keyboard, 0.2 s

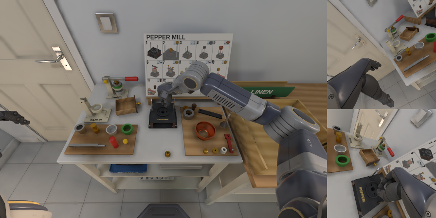R 6 452 426, -2 100 0, -66 -2 75, 0, tips 15 39 124, 16 56 125, 6 43 74, -10 40 66, -21 39 59. L -477 382 218, 0 100 0, 0 0 -100, 96, tips 15 12 123, 21 -106 124, 4 -106 125, -13 -107 122, -28 -104 102. Base. Head 0 49. Camera 579, 0 75 66, 100 0 0

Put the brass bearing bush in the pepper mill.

R> r3 s1 k1 e1 thumb 0 0 -1 index 0 0 -1 middle 0 0 -1 ring 0 0 -1 little 0 0 -1
